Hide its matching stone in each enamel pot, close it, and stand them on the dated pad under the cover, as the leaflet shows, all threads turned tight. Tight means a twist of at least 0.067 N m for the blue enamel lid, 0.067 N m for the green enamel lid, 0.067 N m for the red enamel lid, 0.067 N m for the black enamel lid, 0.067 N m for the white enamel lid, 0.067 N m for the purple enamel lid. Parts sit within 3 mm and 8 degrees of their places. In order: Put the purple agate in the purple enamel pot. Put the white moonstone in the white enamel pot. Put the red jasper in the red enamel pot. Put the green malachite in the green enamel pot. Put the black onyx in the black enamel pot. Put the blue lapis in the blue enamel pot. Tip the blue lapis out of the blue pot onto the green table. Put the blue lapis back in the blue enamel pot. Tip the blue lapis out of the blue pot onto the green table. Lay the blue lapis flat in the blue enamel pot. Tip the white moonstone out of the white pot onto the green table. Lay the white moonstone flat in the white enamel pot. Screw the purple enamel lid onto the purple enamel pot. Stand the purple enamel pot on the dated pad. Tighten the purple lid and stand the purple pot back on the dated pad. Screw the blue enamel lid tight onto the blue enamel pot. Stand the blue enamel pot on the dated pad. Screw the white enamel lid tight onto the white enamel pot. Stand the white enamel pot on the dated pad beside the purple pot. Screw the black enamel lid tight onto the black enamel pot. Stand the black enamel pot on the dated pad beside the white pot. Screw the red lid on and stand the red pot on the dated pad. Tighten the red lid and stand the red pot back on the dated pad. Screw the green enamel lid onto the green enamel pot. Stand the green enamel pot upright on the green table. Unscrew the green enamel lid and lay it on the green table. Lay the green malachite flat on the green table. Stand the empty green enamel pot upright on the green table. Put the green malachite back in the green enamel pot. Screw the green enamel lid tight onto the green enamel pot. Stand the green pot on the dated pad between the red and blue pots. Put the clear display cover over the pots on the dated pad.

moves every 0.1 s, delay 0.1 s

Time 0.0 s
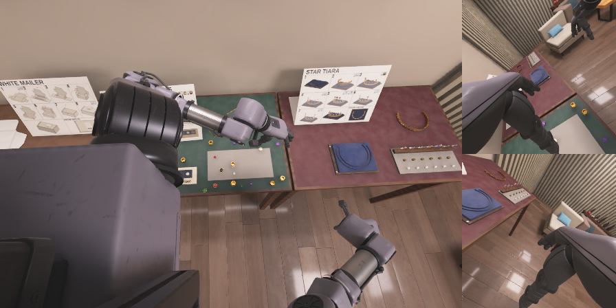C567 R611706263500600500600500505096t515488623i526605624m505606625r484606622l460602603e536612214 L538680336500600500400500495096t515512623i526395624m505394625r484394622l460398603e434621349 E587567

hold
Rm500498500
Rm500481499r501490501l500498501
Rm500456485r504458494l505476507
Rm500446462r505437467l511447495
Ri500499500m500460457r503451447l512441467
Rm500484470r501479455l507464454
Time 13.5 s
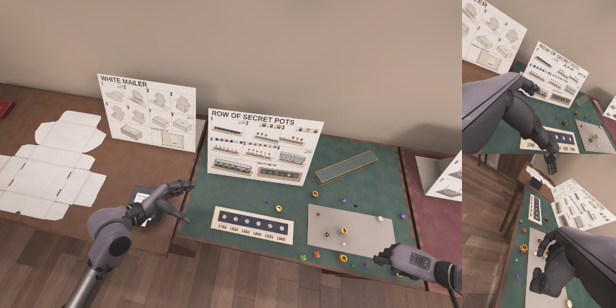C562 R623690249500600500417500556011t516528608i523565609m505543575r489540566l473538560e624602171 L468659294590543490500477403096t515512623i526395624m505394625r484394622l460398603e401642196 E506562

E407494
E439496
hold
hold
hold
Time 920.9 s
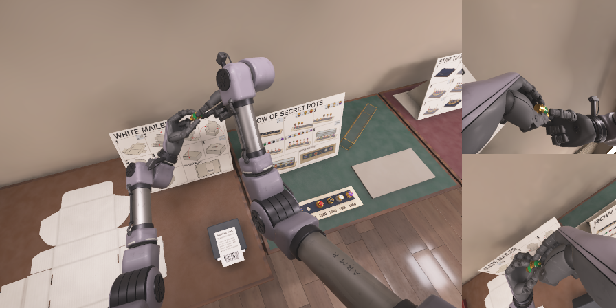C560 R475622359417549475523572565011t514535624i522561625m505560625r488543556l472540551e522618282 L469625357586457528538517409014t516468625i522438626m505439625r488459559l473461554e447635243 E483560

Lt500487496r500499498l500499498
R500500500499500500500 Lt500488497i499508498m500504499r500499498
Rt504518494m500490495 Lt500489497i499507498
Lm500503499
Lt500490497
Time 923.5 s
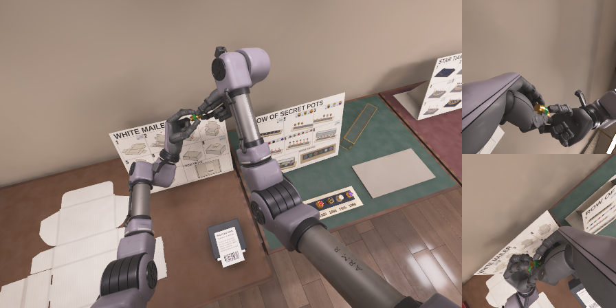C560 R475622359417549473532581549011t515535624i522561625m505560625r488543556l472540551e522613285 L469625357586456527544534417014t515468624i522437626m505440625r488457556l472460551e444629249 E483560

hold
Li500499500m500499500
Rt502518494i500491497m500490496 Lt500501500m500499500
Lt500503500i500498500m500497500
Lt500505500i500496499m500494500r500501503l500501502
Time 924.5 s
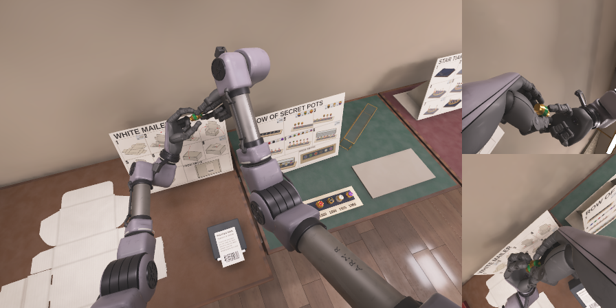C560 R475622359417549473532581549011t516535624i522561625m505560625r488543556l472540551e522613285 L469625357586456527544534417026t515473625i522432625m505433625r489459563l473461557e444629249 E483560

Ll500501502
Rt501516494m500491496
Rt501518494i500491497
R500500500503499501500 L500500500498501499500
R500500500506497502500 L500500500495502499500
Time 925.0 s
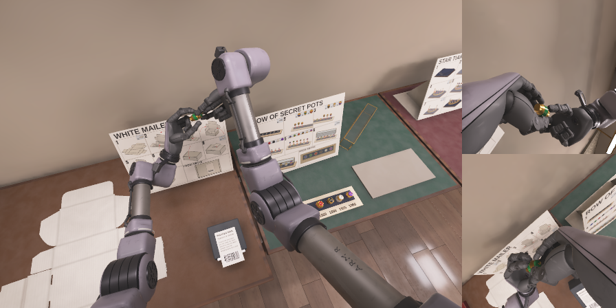C560 R475622359417549473532581549011t515535624i522561625m505560625r488543556l472540551e522613285 L469625357586456527544534417025t515473625i522433626m505433625r489460566l473462559e444629249 E483560

R500500499509495502500 L500500500493504498500
R500500500511494503500 L500500500491504498500
R500500500512494504500 L500499500491504497500
R500500500513494504500t502516495i500492498 L500500499491504497500
R500500499511495503500 L500500500492504498500
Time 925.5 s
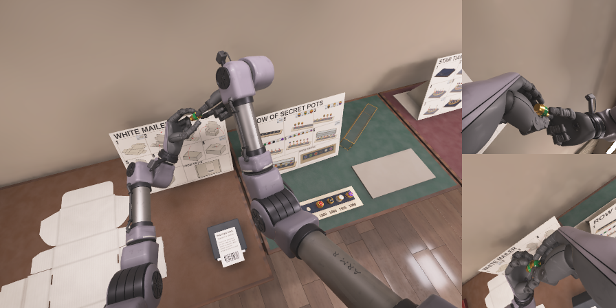C560 R475622359417549474522572565011t515535624i522561625m505560625r488543556l472540551e522617282 L469625357586456527539520410025t515473625i522433626m505433625r489460566l473462559e446633245 E483560

R499500499508497502500 L499499501493503499500
R500500500504498501500
R500500500502499501500t501514495i500493497m500492496
Rt501513496i500494498m500492497 L501500500
Ri500494498m500493497
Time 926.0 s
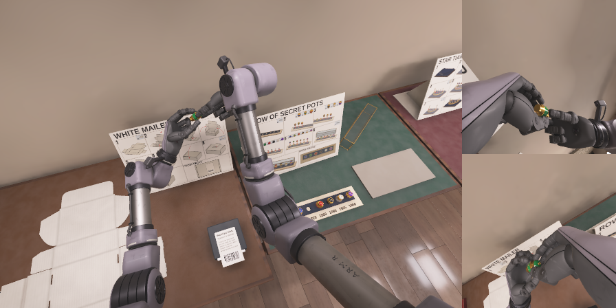C560 R475622359417550476517565574011t515534624i522561625m505560625r488543556l472540551e523621279 L469625357586457527536513407025t515473625i522433626m505433625r489460566l473462559e447635242 E483560

hold
hold
R500500500499501499500 L500500501t500497500i500503500m500501500
R500500500497502499500 L499500501499501499500t500494500i499506500m500504500
R500499501497502499500
R500499501497501499500 L500500501500500500500t500498500i500505500m500504501
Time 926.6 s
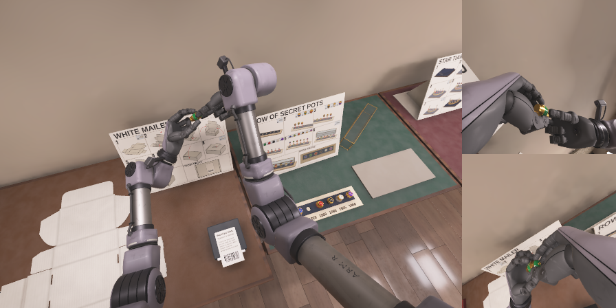C560 R475622358417550476519566572011t515534624i522561625m505560625r488543556l472540551e522620280 L469625357586457527535512407021t515471625i522436626m505434625r489460566l473462559e447635242 E483560

R500500500498501499500 L500500501501499501500t500498499i500502499m500502500
R500500500498501499500 L500500500502499501500t501487496i499507498m500504498r500500499l500500499
Lt502476492i499511496m500508496r500500497l500500497
R500499500498501500500 L500500500501499500500t503473490i499514495m500509495
L500500500502499500500t502482494i499511496m500505497r500500497l500500497
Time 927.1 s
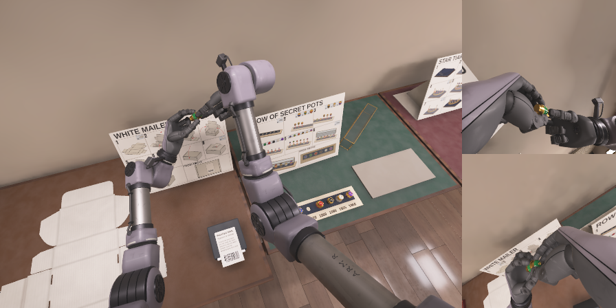C560 R475622359417550475521569569011t515534624i522561625m505560625r488543556l472540551e522619281 L469625357586457527536514408015t515468624i522438626m505439624r489459564l473462558e447635243 E483560

R500500500498500500500 Lr500500497l500500498
R500500500499500499500 L500500499t502481493m500506497l500500498
Lt502479492i499512496m500507497r500500497l500500498
R500500500499501500500 Lt502478492i499513496m500508497l500499498
R500500500 Lt501481494i499512496m500507498r500499497l500499498
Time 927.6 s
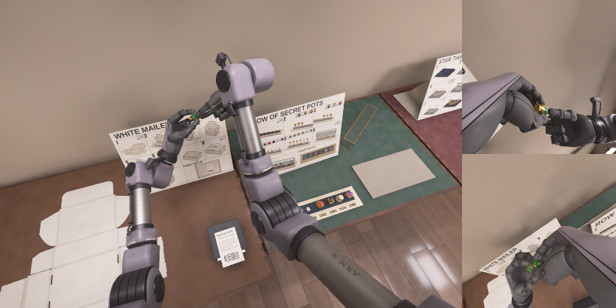C560 R475622359417550475522570568011t514534624i522561625m505561625r488543556l472540551e522618281 L469625357586457527537515408014t515467624i522438626m505439624r489459560l473462554e447635243 E483560

Lt501485495i499511496m500505498l500499498
R500500500499500500500 Lt502483494i499512496m500506497r500499498
Lt502482493m500507497r500499499l500499499
Lt502480493i499513496r500499499
Lr500499499l500499499
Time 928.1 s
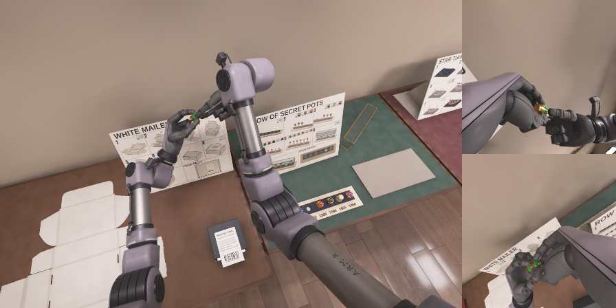C560 R475622359417549475522571566011t514534624i522561625m505561625r488543556l472540551e522618281 L469625357586457527537515408014t515467624i522438625m505439624r488458556l473461552e447635243 E483560

Lt502479493m500508497
Rt504513495m500492496
Lt502480493
Lt502481493m500507497
Rt503517495i500493498m500490496 Lt502482493
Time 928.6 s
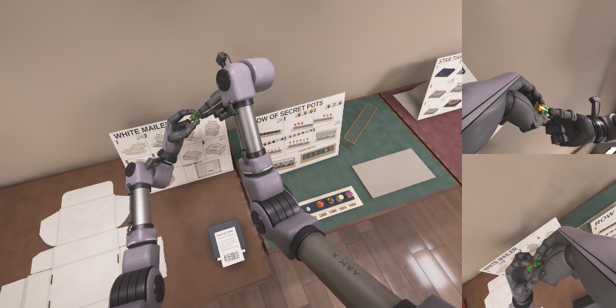C560 R475622359417549475522571566011t515534624i522561625m505560625r488543556l472540551e522618281 L469625357586457527537515408014t515467624i522437626m505438624r488457556l472460551e447635243 E483560

Rt503520493i500491497m500489495 Lt501483494i499512496m500506498
Rt503521493m500488495
Rt504520493i500491497m500489495
R500500500497502499500t504519493 L500500500502499501500
R500500500494503498500t504517494i500492498 L500500500504498501500
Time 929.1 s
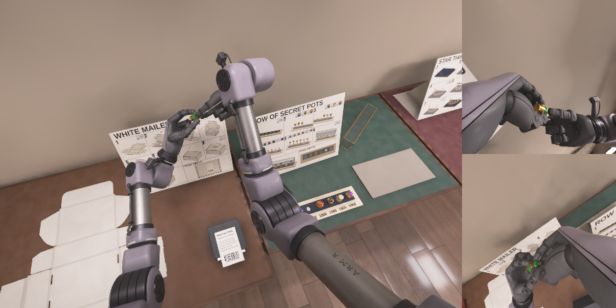C560 R475622359417549475522571566011t515535624i522561625m505561625r488543556l472540551e522618281 L469625357586457527537516408014t515467624i522437626m505438625r488457556l472460551e447635243 E483560

R500500500492504497500i500493498m500490495 L500500501506497502500
R500500501491504497500t504516495i500493498 L500500501507497502500
R500500500491504498500t504515495i500493498m500490496 L500500500507497502500
R500500500493503498500i500494498 L500500500506497502500t500483494m500505498
R500500500496502499500i500494498m500491496 L500500500504498501500t499483494
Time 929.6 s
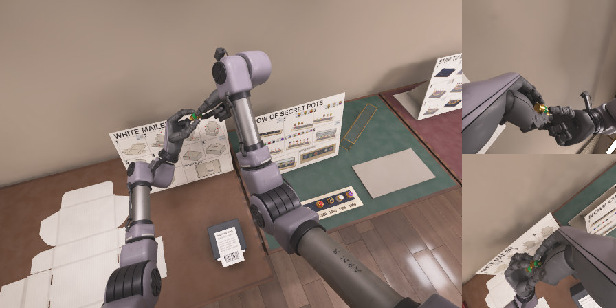C560 R475622359417549474530579554011t514534624i522561625m505561625r488543556l472540551e522614284 L469625357586457527541526412014t517467624i522437626m505439625r488457556l472460551e445632246 E483560

R500500500498501499500t505514495i500495498
hold
hold
Rt505516495i500494499m500490496
Rt505519494i500492498
Rt505520493m500489495
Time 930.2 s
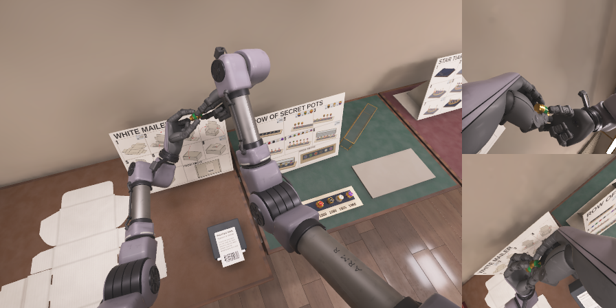C560 R475622359417550474531580552011t514534624i522561625m505560625r488543556l472540551e521613285 L469625357586456527541528414014t516467624i522437626m505439624r488457556l472460551e445631247 E483560

Rt505518493i500492497m500490495
Rt505516495i500493498m500491496 Lt498487496i499510497m500503498
Rt505515495i500494498 Lt499496499i500503499m500501499
Ri500494498m500492496 Lt500501500i500499500m500499500
Rt504515495i500494498
Rm500493497 Lt501501500
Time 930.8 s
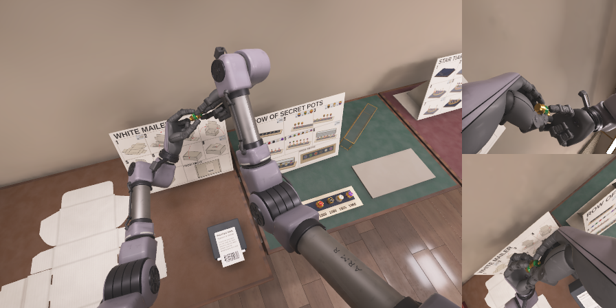C560 R475622359417550473531580552011t517534624i522562625m505559624r488543556l472540551e521613285 L469625357586456527542528414017t516469624i522435626m505438624r488457556l472460551e445631247 E483560

Lt501501500i500500499m500499500
Rt501516494i500492497 Lt500503500i500498500m500497500
Lt500503500i500496500m500496500
Rt500516494i500491497m500492496 Li500497500
Rt500518494i500490497m500491496 Li500499500r500501502l500501502
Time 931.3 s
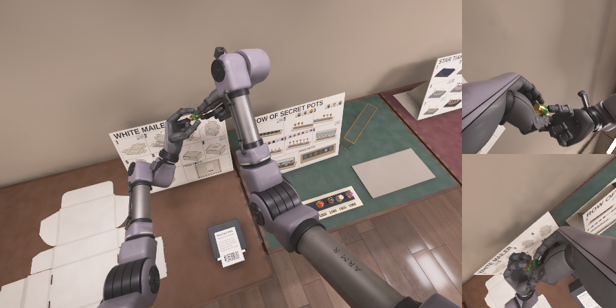C560 R475622359417550473531580552011t518535624i522562625m505560625r488543556l472540551e521613285 L469625357586456527542529414024t516472624i522432626m505434625r488457556l472460551e445631247 E483560

Ri500489497m500490496 Lt499501500i500501500r500501505l500501504
Rt501519493m500490495 Lr500501505l501502505
Lm500500501r500501505l500502505
Rt500517494i500490497m500491496 Lr500501505l500501504
Rt500516494i500491497 Lr500501505l500500503
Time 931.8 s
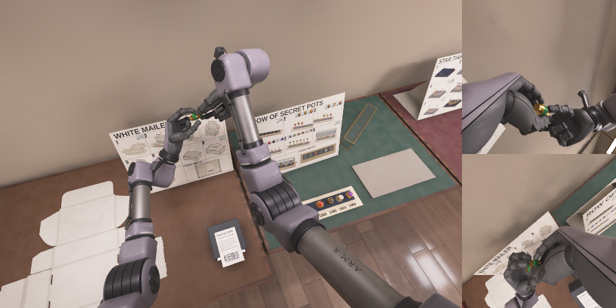C560 R475622359417550474531580552011t517535624i522562625m505560625r488543556l472540551e521613285 L469625357586456527542528414025t515473624i522432626m505433625r489459562l473463557e445631247 E483560

Rt500515495i500492497m500492496 Lt500502500i500499500m500499500
R501499500t500514495 L499501499t500505500i500496500m500495500l500500501
R502499501i500492498 L497501499t500508500i501493500m500492500
R503498501i500492498 L494503498t500510500i501491500m500490500
R505497502t501516494 L491504498
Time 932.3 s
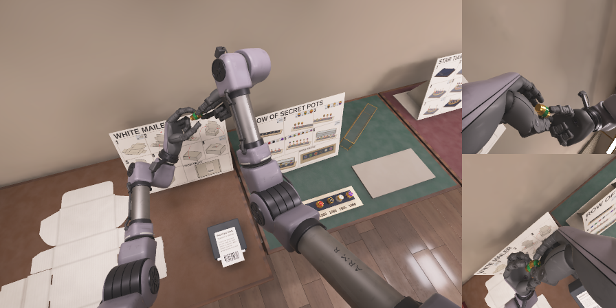C560 R475622359417550473531580552011t515534624i522562625m505560625r488543556l472540551e522613285 L468626356586456527542528414037t515479624i523427626m505427626r489460566l473463559e444631247 E483560

R508496502i500492497 L487506497
R512497502t501516495i500492497 L484508495
R517507500502499500500i500492497 L486513491498501502500
R523520497505498500500 L489518486496502504500
R528530494507498500500t501518494i500491498m500491496 L493522482494503505500
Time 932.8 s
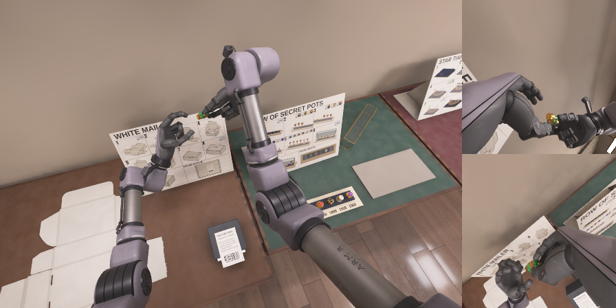C560 R481623359418550474531579554011t515534624i522561625m505560625r488543556l472540551e525615286 L462630353587459527540528413048t515484624i523422626m505422626r489460566l473463559e440632245 E483560

R531531492507498499500 L492524481494503505500
R534532491508498498500t501517494i500492497 L491524480493503505500
R537533489508497497500t501515495i500492497m500492496 L490524478493503506500
R541536486509496496500t501514496i500493498 L489527473491503507500
R542536484510496495500t501513496i500493498 L489527472491503507500
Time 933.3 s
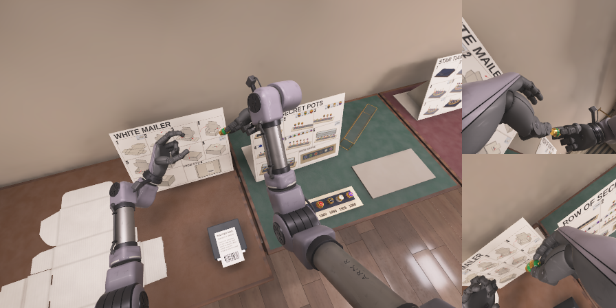C560 R499639355420556478531569565011t515535624i522562625m505560625r488543556l472540551e536630277 L457643343592471526533521408048t515485624i523422626m505422626r489460566l473463559e438640234 E483560

R544536482511495494500i500493498 L489527470490503508500
R545536480511494493500i500493498m500493497 L488526469490502508500
R546534479511493492500 L488525467489501508500
R547534477511493491500 L488524466488501508500
R549534475511491490500t501512496i500494498 L488522463488501509500
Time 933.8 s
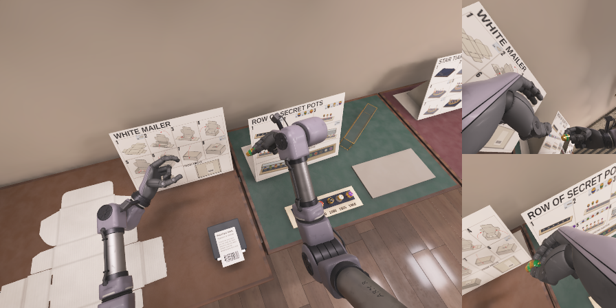C560 R522658345430569482530551580011t515534624i522562625m505560625r488543556l472540551e556644260 L451658327596489527528507404048t515485624i523422626m505422626r489460566l473463559e436647217 E483560

R549533474511490489500i500494498 L488520461488500509500
R548530474512489488500i500494498m500494497 L488516460488499510500
R548529473513487487500i500494498 L488514459488498510500
R547528471513485486500 L489510458488498510500
R548528471513483484500t501514495i500493498m500493497 L490506458488497509500
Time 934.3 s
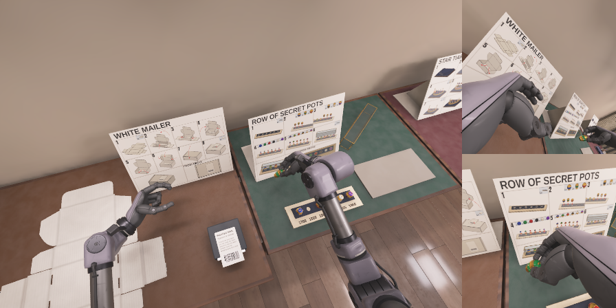C560 R548675332450586487521526594011t515534624i522562625m505560625r488543556l472540551e582648239 L445668306595512528530490405048t515485624i523422626m505422626r489460566l473463559e433651195 E483560

R544525472513481483500t501515495m500492497 L492500460490496509500
R542524473513478482500i500492498 L493496460491496509500
R537521473513476482500t501515495 L496491461492496508500
R531518475512475482500 L498487464493496507500
R523515479512474484500i500492497 L499484468494496507500
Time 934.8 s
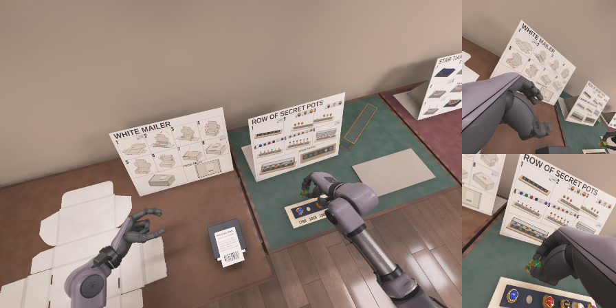C560 R570687318483598495488502599011t515534624i522562625m505560625r488543556l472540551e607639220 L441667286589532531539479410048t515485624i523422626m505422626r489460566l473463559e431648171 E483560

R516513482511474485500t501514496 L500483472495496506500
R510515484509476487500t501513496i500493498m500493497 L502482476497497505500
R505518487507480490500i500494498 L502483480498498503500
R502519492504488494500i500494498 L501489488499499502500
R500517497501495498500i500494498
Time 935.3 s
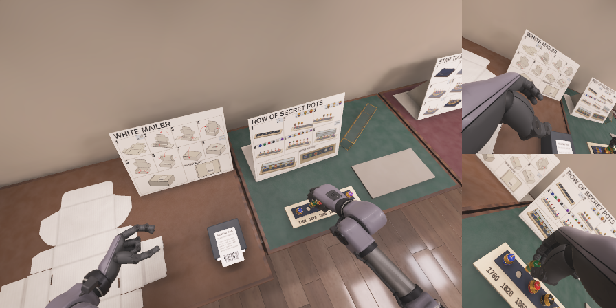C560 R577696309505599510447494585011t515534624i522561625m505560625r488543556l472540551e613632210 L441658272584543534546477414048t515485624i523422626m505422626r489460566l473463559e428641154 E483560

R500512500500499500500
R500508501 L501500501
hold
hold
hold
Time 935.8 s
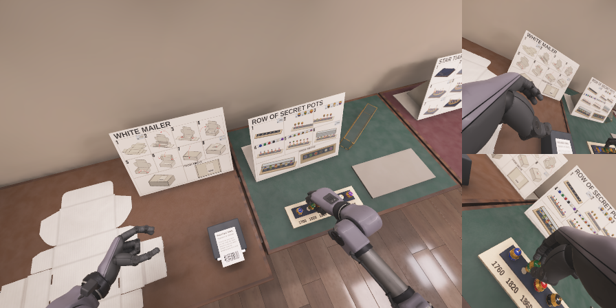C560 R577700309505599510447494584011t515534624i522561625m505560625r488543556l472540551e611635209 L441658272584543534546477414048t515485624i523422626m505422626r489460566l473463559e428641154 E483560

R500500500
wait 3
R500503500
R500507500
R500508500500500499500
R500507501
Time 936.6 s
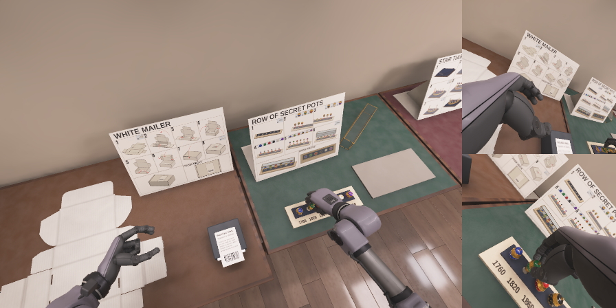C560 R577702309505599510447494584011t515534624i522561625m505560625r488543556l472540551e610635209 L441658273584543534546477414048t515485624i523422626m505422626r489460566l473463559e428641154 E483560

R500505501
R500504500
R500503499
R500503500
R500503500
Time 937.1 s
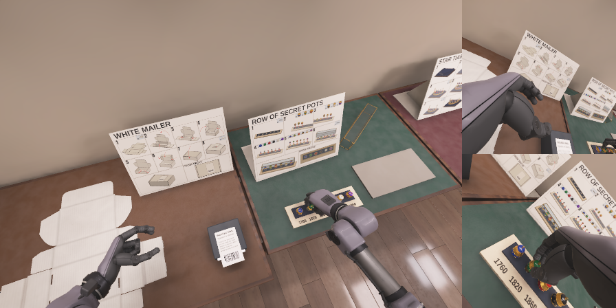C560 R577705309506599510447495584011t515534624i522561625m505560625r488543556l472540551e607637209 L441658273584543534546477414048t515485624i523422626m505422626r489460566l473463559e428641154 E483560

R500503500
R500502500
R500502500
R500501500
hold
